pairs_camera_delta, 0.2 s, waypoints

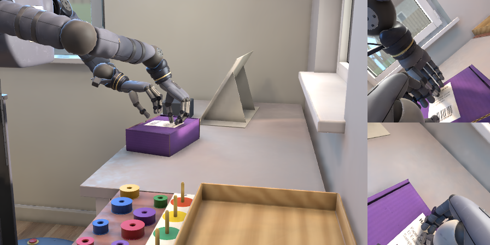R -31 -10 1516, -17 95 25, 98 18 -4, 2, tips 15 38 124, 21 55 125, 4 56 125, -13 56 122, -27 59 109. L -108 -35 1538, 46 89 5, -82 40 40, 21, tips 15 -28 124, 21 -64 125, 4 -65 125, -13 -65 121, -28 -67 109. Base. Camera 436, 0 -97 -24

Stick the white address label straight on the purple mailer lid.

R: position x=-1 y=+7 z=+1 rotation rx=-0.2 ry=+0.0 rz=+0.5 grip=+6 thumb thumb_x=+0 thumb_y=+0 thumb_z=+0 index index_x=+1 index_y=+8 index_z=+2 middle middle_x=+0 middle_y=+3 middle_z=+1 ring ring_x=+0 ring_y=+0 ring_z=+0 little little_x=+0 little_y=+0 little_z=+0 | L: position x=+2 y=+1 z=+0 rotation rx=+0.0 ry=+0.0 rz=+0.1 grip=-1 thumb thumb_x=+0 thumb_y=-1 thumb_z=+0 index index_x=+0 index_y=+1 index_z=+0 middle middle_x=+0 middle_y=+0 middle_z=+0 ring ring_x=+0 ring_y=+0 ring_z=+0 little little_x=+0 little_y=+0 little_z=+0 | base forward=+0 left=+0 turn_left=+0.0
